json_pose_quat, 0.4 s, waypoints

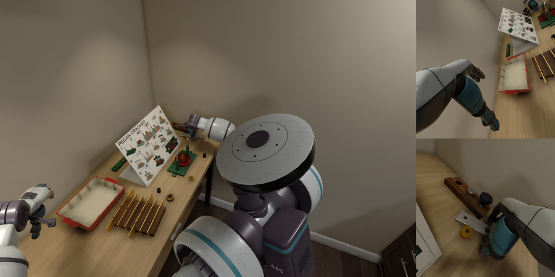R 843 -488 0, 2 -3 -100, 62 -78 4, 13, tips 24 35 133, 26 81 135, 9 54 82. L 640 448 281, 27 13 -95, -80 59 -15, 119, tips 21 14 152, 30 -130 154, 6 -130 154. Base. Camera -61 406 1011, 51 -59 -63, -73 -68 6
{"right": {"position": [0.843, -0.488, 0.000], "rotation": [0.019, 0.945, 0.328, 0.006], "gripper": 0.013, "thumb": [0.024, 0.035, 0.133], "index": [0.026, 0.081, 0.135], "middle": [0.009, 0.054, 0.082]}, "left": {"position": [0.640, 0.448, 0.281], "rotation": [0.151, -0.454, 0.878, -0.006], "gripper": 0.119, "thumb": [0.021, 0.014, 0.152], "index": [0.030, -0.130, 0.154], "middle": [0.006, -0.130, 0.154]}, "base": [0.000, 0.000, 0.000]}

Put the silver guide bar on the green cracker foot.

{"right": {"position": [0.832, -0.471, 0.062], "rotation": [0.020, 0.946, 0.325, 0.006], "gripper": 0.000, "thumb": [0.025, 0.048, 0.128], "index": [0.028, 0.069, 0.130], "middle": [0.009, 0.055, 0.080]}, "left": {"position": [0.639, 0.448, 0.281], "rotation": [0.149, -0.454, 0.878, -0.007], "thumb": [0.021, 0.013, 0.152]}}
